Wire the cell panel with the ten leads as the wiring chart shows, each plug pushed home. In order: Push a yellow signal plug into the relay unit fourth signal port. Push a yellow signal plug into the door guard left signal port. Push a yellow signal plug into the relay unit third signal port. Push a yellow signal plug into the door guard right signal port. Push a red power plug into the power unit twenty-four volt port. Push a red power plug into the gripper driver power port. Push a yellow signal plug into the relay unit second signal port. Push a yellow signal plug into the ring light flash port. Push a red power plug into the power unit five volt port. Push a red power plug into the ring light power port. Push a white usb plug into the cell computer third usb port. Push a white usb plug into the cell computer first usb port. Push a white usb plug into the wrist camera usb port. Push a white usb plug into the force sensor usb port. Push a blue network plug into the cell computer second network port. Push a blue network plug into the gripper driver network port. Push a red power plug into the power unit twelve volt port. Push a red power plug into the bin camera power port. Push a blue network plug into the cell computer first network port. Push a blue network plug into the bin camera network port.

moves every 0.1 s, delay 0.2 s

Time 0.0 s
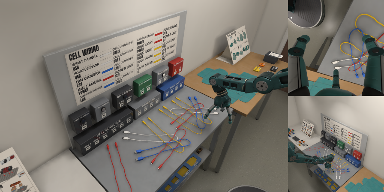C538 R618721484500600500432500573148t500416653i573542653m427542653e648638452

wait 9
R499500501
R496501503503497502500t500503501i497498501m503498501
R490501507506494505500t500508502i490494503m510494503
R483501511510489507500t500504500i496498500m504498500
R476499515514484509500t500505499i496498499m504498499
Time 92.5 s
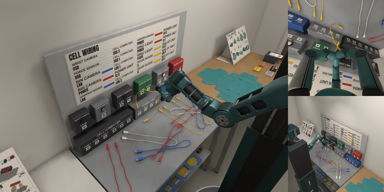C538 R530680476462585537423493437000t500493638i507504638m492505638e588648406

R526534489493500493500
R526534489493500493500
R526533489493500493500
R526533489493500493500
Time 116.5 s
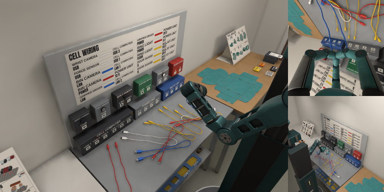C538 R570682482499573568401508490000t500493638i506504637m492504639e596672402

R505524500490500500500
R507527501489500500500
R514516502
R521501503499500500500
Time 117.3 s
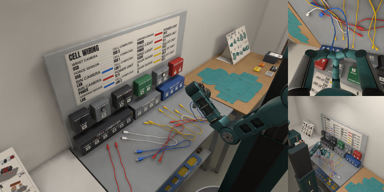C538 R579691483499581559401507489000t500493638i506504637m492504639e602674403

R519474507511500500500
R519475507511501500500
R519475508511501500500
R519474508511500499500
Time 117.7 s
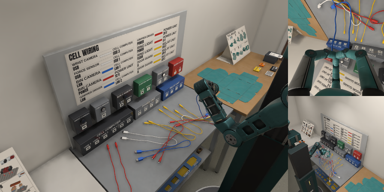C538 R587679487498571570401508490000t500493638i506504637m492504639e605676402

R519474508510500499500
R518475507510500500500
R514481506508500500500
R510487504506500500500
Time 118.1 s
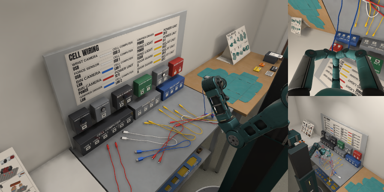C538 R595667491499559581401510491000t500493638i506504637m492504639e608677401

R505493502
hold
hold
hold
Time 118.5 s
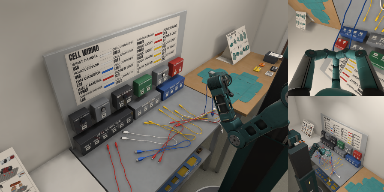C538 R600661493498552585401510492000t500493638i506504637m492504639e610677401

hold
hold
hold
B497500500
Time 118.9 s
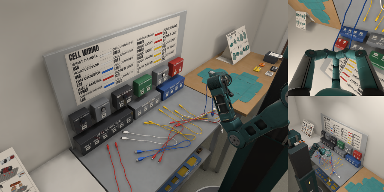C538 R600661493498552586401510492000t500493638i506504637m492504639e610677401

B487500500
B473500500
R503500504500500500500 B460500501
B450500501
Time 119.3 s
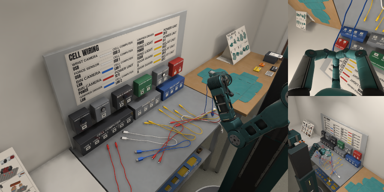C538 R601661494499551586401510492000t500493638i506504637m492504639e611677403

R504501504 B442500500
B439500500
B440500501
B445500501
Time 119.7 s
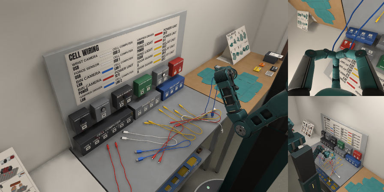C538 R615661511499552586401510492000t500493638i506504637m492504639e625677419

B452500500
B462500500
B475500500
B489500500
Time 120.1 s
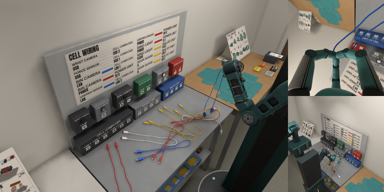C538 R630661529498552586401510492000t500493638i506504637m492504639e640677437

hold
hold
hold
hold
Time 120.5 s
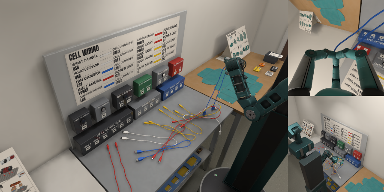C538 R635661535498552586401510492000t500493638i506504637m492504639e645677442

hold
hold
hold
hold
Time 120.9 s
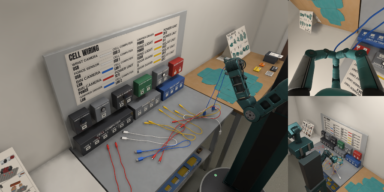C538 R634661534498552586401510492000t500493638i506504637m492504639e645677442

hold
R506503501499500500500
R512508503497500500500
R517513505495500500500
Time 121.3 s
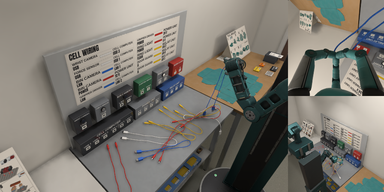C538 R634661534498551586401511492000t500493638i506504637m492504639e645677442

R519517506493500500500
R518520508492501500500
R516521510491500500500
R514522512491500500500
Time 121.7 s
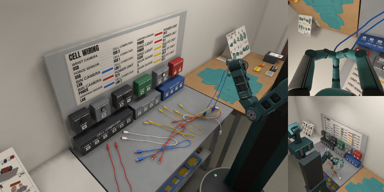C538 R641666536498557582401510491000t500493638i506504637m492504639e648677443

R512523513491500500500
R509522514491500500500
R507521513491500500500
R505517510493500500500
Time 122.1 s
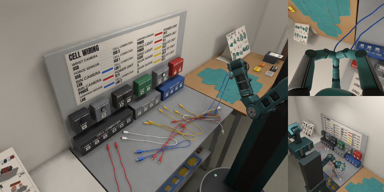C538 R647677541499568573401509490000t500493638i506504637m492504639e650676446

R503512507495500500500
hold
hold
hold
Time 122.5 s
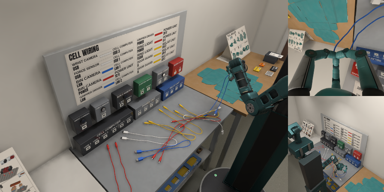C538 R649684545499576565401508489000t500493638i506504637m492504639e650675451

hold
R500500500
hold
hold
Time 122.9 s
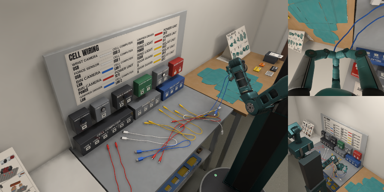C538 R649685545499576565401508489000t500493638i506504637m492504639e650674451

hold
hold
hold
hold
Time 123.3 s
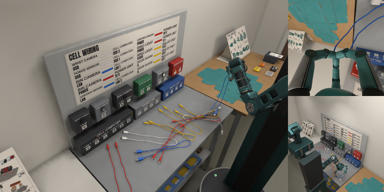C538 R649685546499576565401508489000t500493638i506504637m492504639e650674451

hold
hold
hold
hold
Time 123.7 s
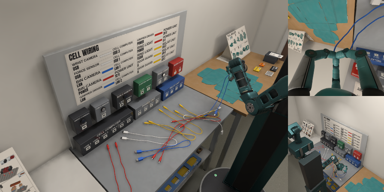C538 R649685546499576565401508489000t500493638i506504637m492504639e650674451

hold
R496503506500500501500
R491506512501500502500
R485508517502499503500
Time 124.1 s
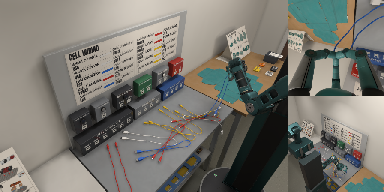C538 R649685546499576565401508489000t500493638i506504637m492504639e650674451

R482510521503498504500
R481510523504498505500
R481510523505498506500
R480509523505497507500
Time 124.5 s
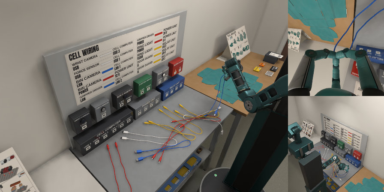C538 R643688553495574567401504488000t500493638i506504637m492504639e648673455

R480508523505497507500
R480506523505497507500
R480505523505497508500
R479503523506497508500
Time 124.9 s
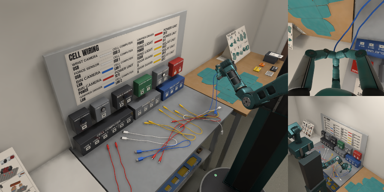C538 R634692563485568572401495484000t500493638i506504637m492504639e646670459

R480502523506497507500
R479501522505497507500
R478499523505498507500
R478498523504498507500
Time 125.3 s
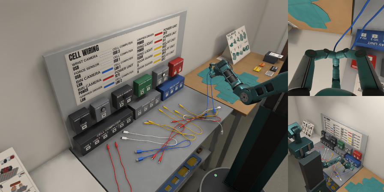C538 R624694573474560576403485479000t500493638i506504637m492504639e644666464

R478498522504497506500
R478498522504498505500
R479498521503498505500
R484498517502499504500
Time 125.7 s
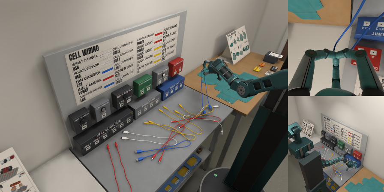C538 R614693583466552578406477474000t500493638i506504637m492504639e640659472

R489498511502499502500
R494498505
R499500501500500500500
hold
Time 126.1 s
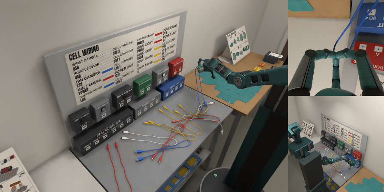C538 R606692591461547579408473472000t500493638i506504637m492504639e636650479

hold
hold
hold
R500504500e500504500
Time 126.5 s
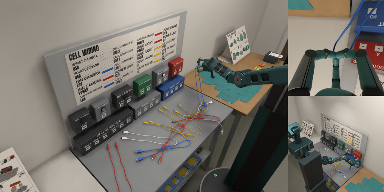C538 R606692591461547579408473472000t500493638i506504637m492504639e636650480

R500512500e500512500
R500519500e500519500
R500524500e500520501
R500525500e499519501
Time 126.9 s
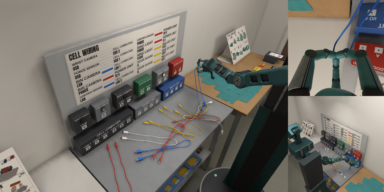C538 R606695591461547579408473472000t500493638i506504637m492504639e636652480

R500523500e500519501
R500521500e500520500
R500520500e500521500
R500520500e500521500
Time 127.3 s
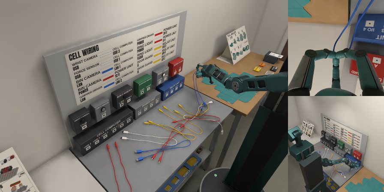C538 R606705591461547579408473472000t500493638i506504637m492504639e636660480

R500517500e500522499
R500509500e501519498
hold
hold
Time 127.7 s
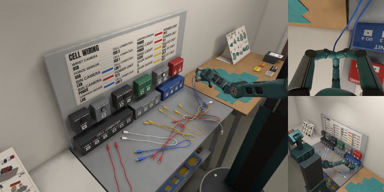C538 R606714591461547579408473472000t500493638i506504637m492504639e636670480

hold
hold
hold
R501495494
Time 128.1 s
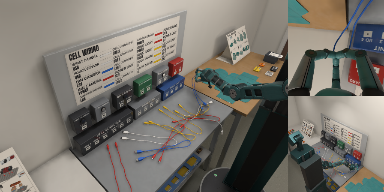C538 R606714591461547579408472472000t500493638i506504637m492504639e636672480

R502488488500501499500
R502481481501501498500
R502476476501501498500
R502475474501502498500
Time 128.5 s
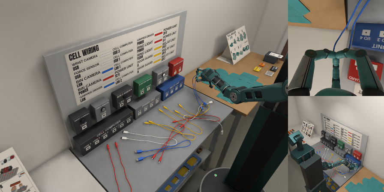C538 R607711588463547580408474472000t500493638i506504637m492504639e637676477

R502475474501502497500
R503476475501502497500
R503476474501502497500
R503476473501502496500
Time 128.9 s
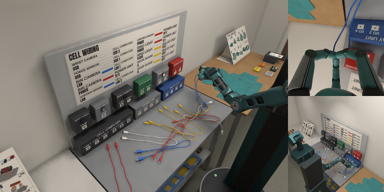C538 R608700576467548581406478474000t500493638i506504637m492504639e638684468

R502476473501502496500
R502477473501503496500
R502478472501503496500
R502479472501502496500
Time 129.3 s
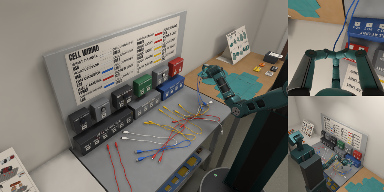C538 R610689565472548583404483477000t500493638i506503637m492504639e637688462

R503479472501502496500
R503479471501503495500
R502479471501503495500
R502480471501503496500
